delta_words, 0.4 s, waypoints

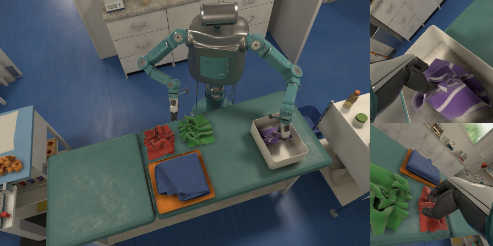R -158 1407 966, -1 99 -10, -15 -10 -98, 27, tips 15 26 124, 21 68 125, 4 68 125. L 504 1435 808, -9 95 29, -27 -31 91, 6, tips 10 -35 124, 22 -54 124, 4 -58 125. Base. Camera 2253, -6 84 54, 100 7 0

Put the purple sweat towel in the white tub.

Rt500500500i500500500 L right 2 down 8 near 7 tipaway 1 close 6t509467485i498517492m500511495
